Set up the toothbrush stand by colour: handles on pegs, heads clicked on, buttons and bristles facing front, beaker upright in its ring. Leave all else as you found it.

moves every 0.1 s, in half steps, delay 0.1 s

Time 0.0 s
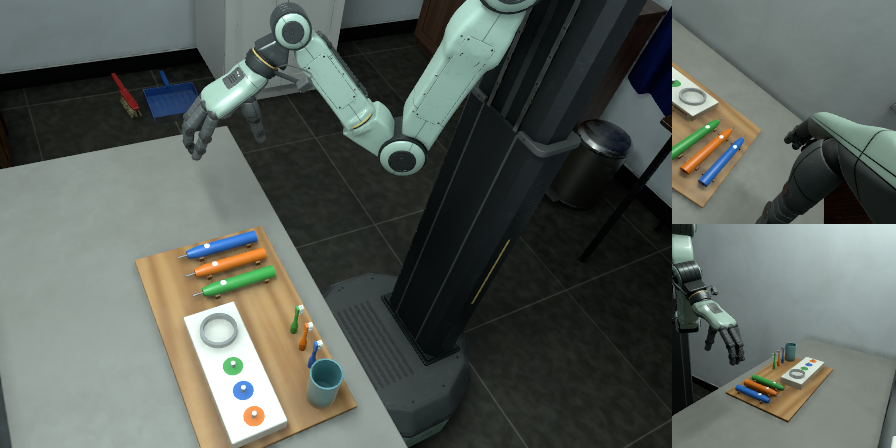C548 R472693470500600500412500453115t519487648i527625649m505626650r484626645e561691481

hold
Rm500498500
Ri497500500m500477498r500488501
Ri495500500m501448482r500451492
Ri493500499m502437455r502431465
Rm502456451r503443438
Rm502482467r504475447
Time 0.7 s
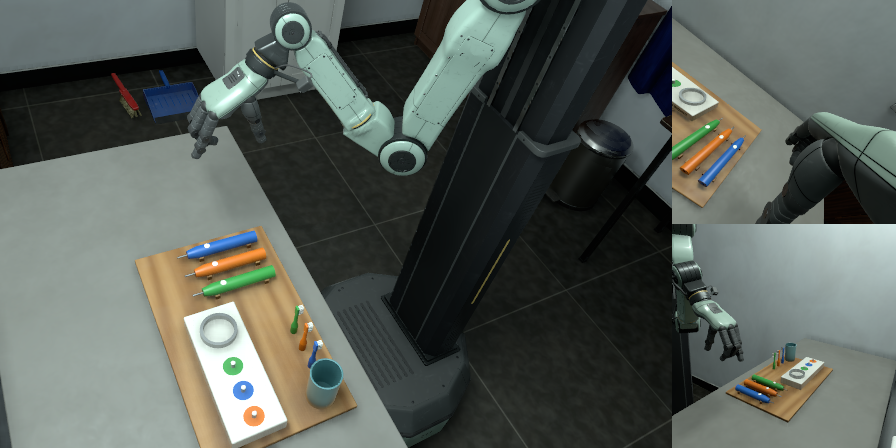C548 R472693470500600500412500453091t519487648i522623649m506570628r483573634e561691481

Rm501496487
Rm500499492r500500492
Ri500501500m500500494
R500500500499498502500t500503501i500497500
R501500498499494502500t500507501i500493500
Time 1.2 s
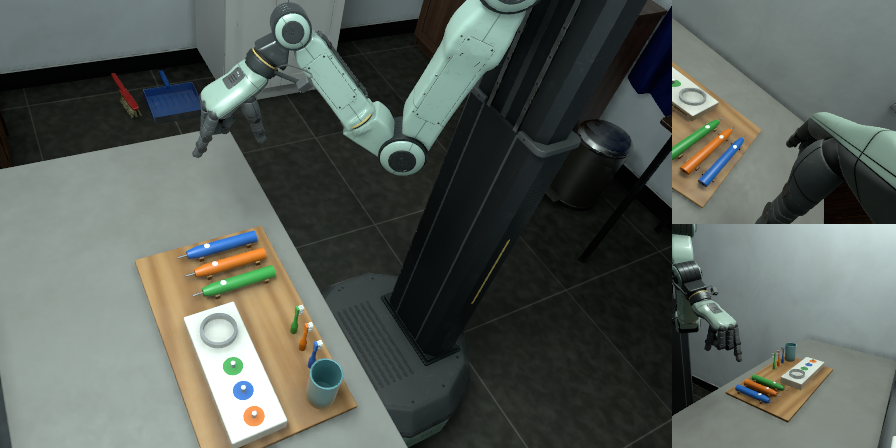C548 R472693470500600500412500453081t520487647i520621650m508553591r487548580e561691481

R502500497498486503500t500510501i500491500
R501502491497478508500t500510500i500491500
R502504485495472511500t500510500i500491500
R501506479495470511500t500510500i500490500
R503508473497470512500t500511500i500489500
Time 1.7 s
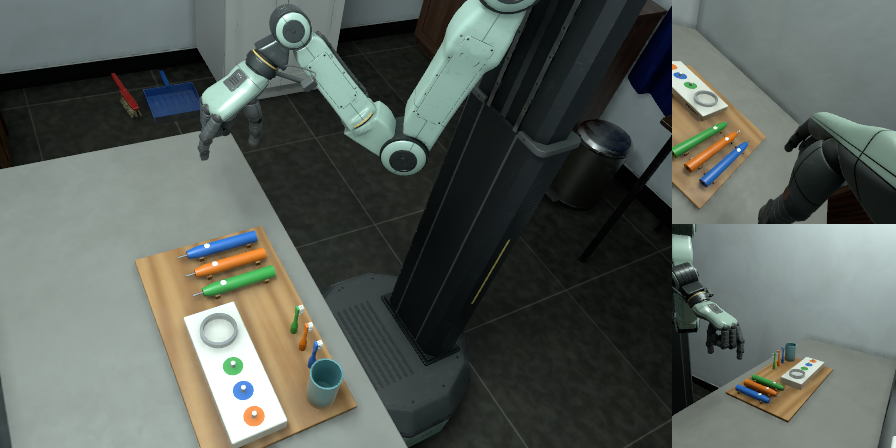C548 R472693468494600497420494440060t520501649i520607650m508553590r487548580e563691481

R501508468497470512500t500511500i500489500
R501510461497472512500t500511500i500489500
R502512456500472512500t500510500i500490500
R501514453500470512500t500510500i500490500
R502516452499470513500t500510500i501490500
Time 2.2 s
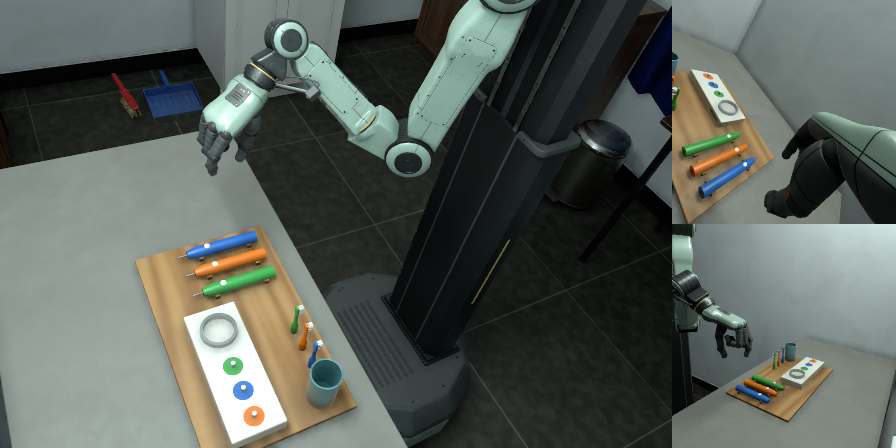C548 R472696459484599493442485420034t520518649i520590650m508553590r487548580e565691481

R501516449499470513500t500510500i500495500
R502518444500470514500t500499500
R500518443500472514500t501507498i501489498m500500498r500500498
R502520444500472514500t500501500i500498500m500500501r499500500
R502520444502472515500t500504500m500500501r500500501
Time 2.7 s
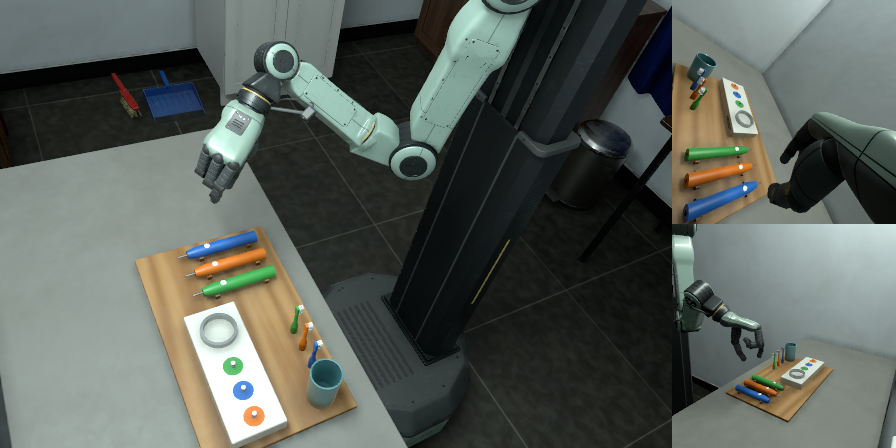C548 R471701444475596488469480407019t520528648i521579650m508552589r487548579e566692479

R502522444502472515500t499502501r500500501
R502524444502472515500t500508498i501492498m500500498r500500499
R501524446505472515500t500501500i500501500m500500499r500500499
R500524451505472515500t500499500m500500501r500500501
R501526453504472517500i499505501m500500501r500500501
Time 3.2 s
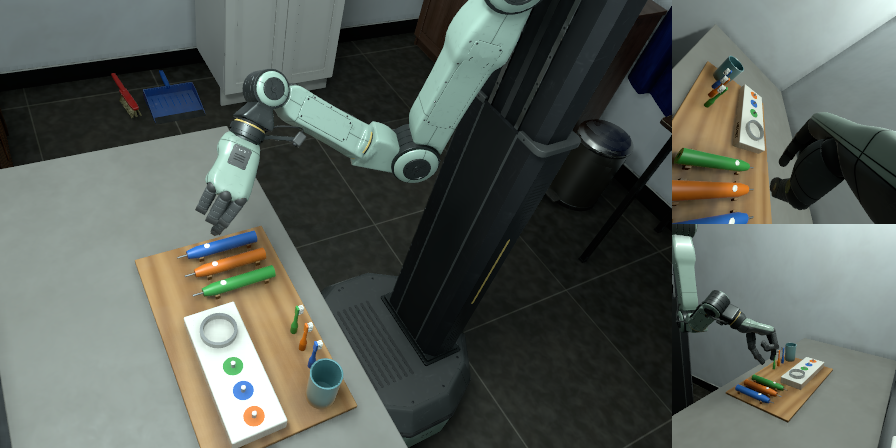C548 R471707428465592483498481402010t520535648i521575649m508552588r486548579e566692477

R502528459505474518500
R503528462507474516500
R502528466507474516500
R501528472507474516500
R501528479508474517500
